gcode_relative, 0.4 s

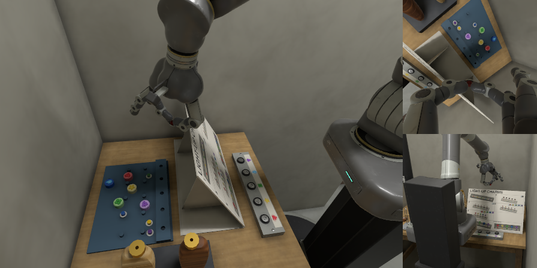R 608 5 1115, 17 -15 -97, 88 -43 22, 4, tips 0 -16 158, 30 98 176, 0 12 160, -30 95 176. Base. Camera 522 451 1451, 2 -77 -64, -100 -5 4

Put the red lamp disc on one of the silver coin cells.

G91 G1 X-45.6 Y14.6 Z12.9 A-1.1 B2.6 C-16.0 S0.2
